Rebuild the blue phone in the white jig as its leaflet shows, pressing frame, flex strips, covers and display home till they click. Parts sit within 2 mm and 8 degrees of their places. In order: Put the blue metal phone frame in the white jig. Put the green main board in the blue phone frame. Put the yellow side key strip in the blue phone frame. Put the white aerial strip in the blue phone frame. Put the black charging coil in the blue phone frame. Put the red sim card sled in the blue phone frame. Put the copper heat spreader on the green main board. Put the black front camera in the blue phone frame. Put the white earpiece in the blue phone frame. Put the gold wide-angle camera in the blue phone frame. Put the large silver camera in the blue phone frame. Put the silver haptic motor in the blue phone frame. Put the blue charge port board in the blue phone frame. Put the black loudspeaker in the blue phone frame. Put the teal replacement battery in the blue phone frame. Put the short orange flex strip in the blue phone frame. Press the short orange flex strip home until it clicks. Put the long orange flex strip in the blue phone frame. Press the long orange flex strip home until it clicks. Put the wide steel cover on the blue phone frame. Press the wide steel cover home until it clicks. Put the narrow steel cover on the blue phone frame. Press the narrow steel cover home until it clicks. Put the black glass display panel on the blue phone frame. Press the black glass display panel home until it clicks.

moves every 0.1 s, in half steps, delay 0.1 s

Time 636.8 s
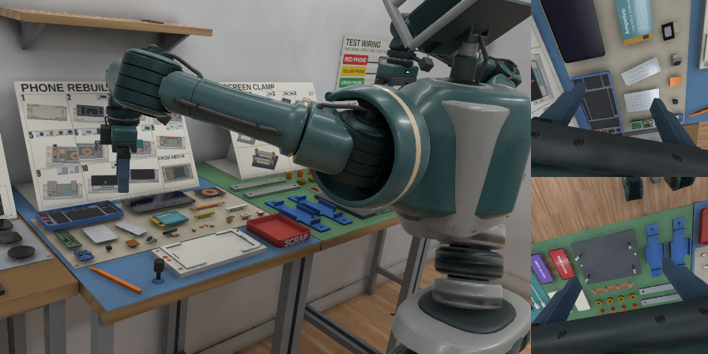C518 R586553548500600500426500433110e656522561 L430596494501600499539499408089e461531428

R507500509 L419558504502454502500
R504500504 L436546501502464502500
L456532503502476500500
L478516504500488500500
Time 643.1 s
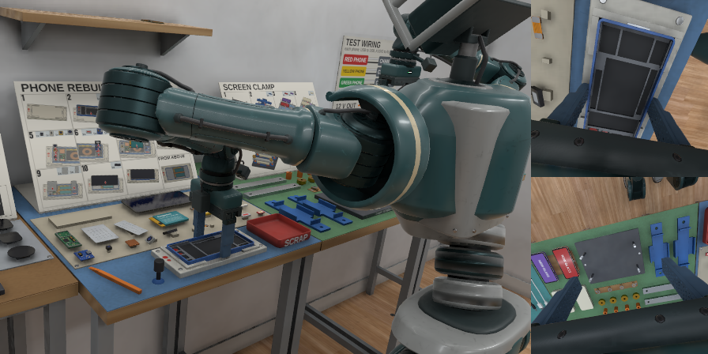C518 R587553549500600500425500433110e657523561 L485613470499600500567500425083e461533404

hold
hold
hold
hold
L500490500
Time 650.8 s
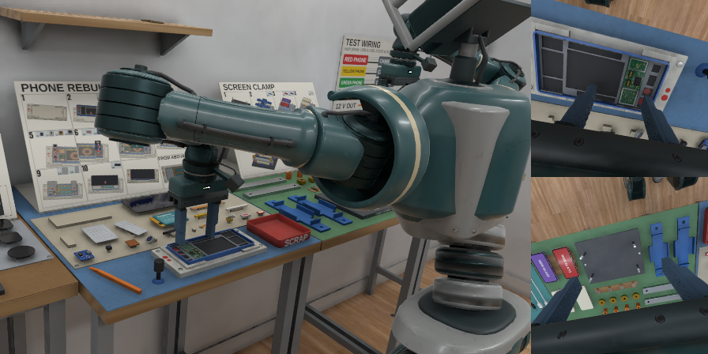C518 R587552549500600500425500433110e657523561 L477609473499600499425499434065e461531406

L505502597
L503500598
L503500598e509494599
L503502594
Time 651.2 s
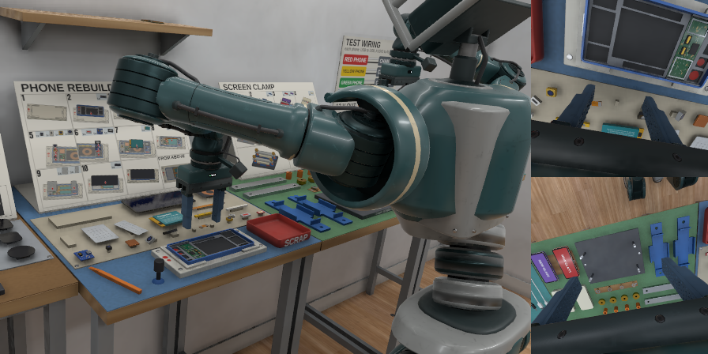C518 R587553549500600500425500433110e657523561 L478609494500600499425499434065e461530428

L502504586
L501510564500500502500
L501514542
L501512518
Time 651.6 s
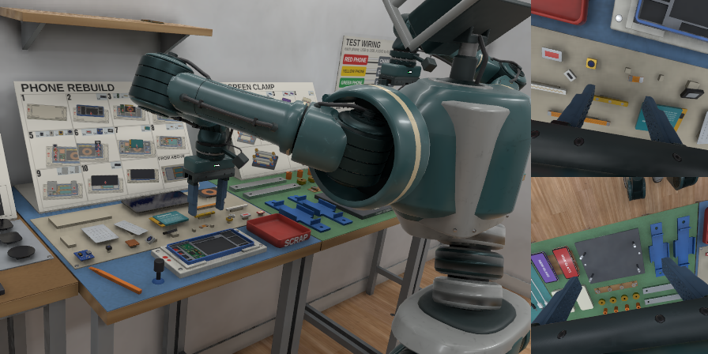C518 R587553550500600500425500433110e657523561 L478611510499600498425498434065e464532442

hold
hold
L498500500
hold
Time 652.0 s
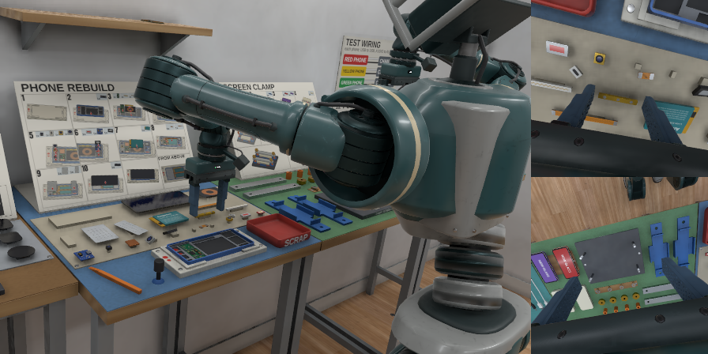C518 R587553549500600500426500433110e657523561 L479612511499600498425498434065e464532442

L500502500
L500508500
L500514502
L500512502
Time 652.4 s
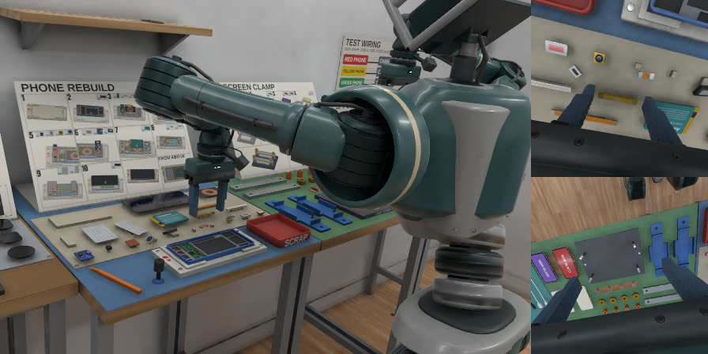C518 R587553549500600500425500433110e657523561 L478613511499600499425498434065e464533443

hold
hold
hold
L500500500502500500488
hold
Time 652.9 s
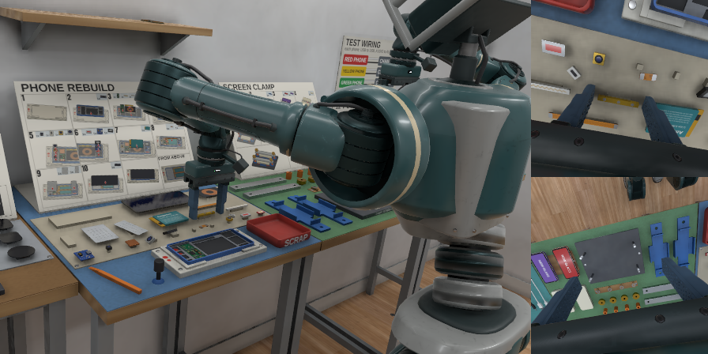C518 R587553549500600500425500433110e657523561 L478614511499600499425498434065e464533443

hold
hold
L500494500
L500486500500500500497
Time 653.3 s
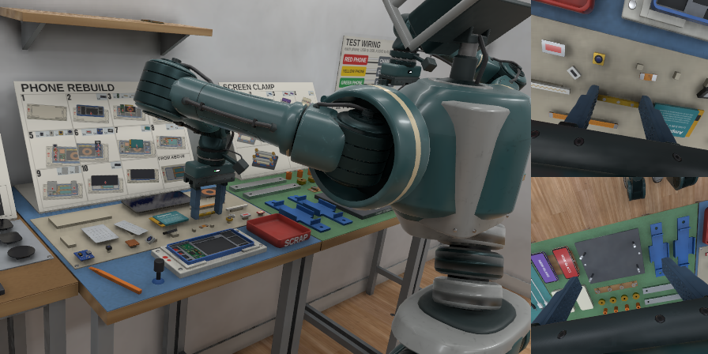C518 R587553549500600500425500433110e657523561 L478614511499600499425499434055e464533443

L501478488
L502476468
L504480438
L507490408498500500500
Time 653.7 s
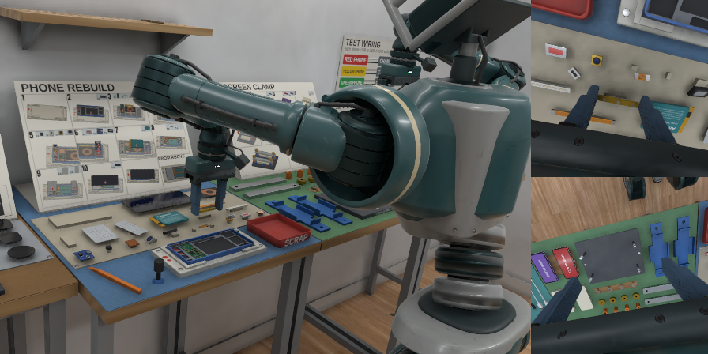C518 R587553550500600500425500433110e657523561 L479609507499600500425499434055e463531436

L508498390e487486405
L510500386e491494397
L509502398e497504404
L506508420e501510426
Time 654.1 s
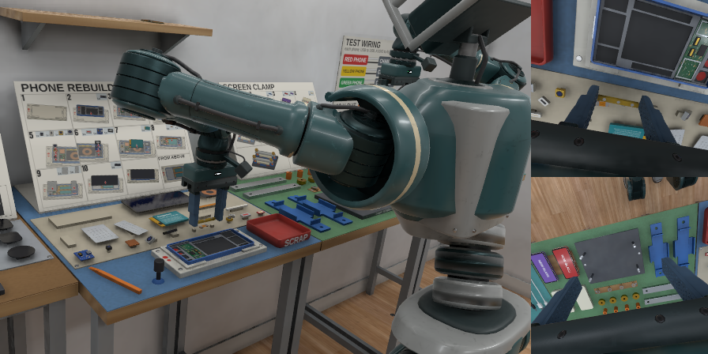C518 R587553549500600500425500433110e657523561 L480609485498600499425498434055e461530415

L504512450
L502510478
L500508494
L500504500498500500500
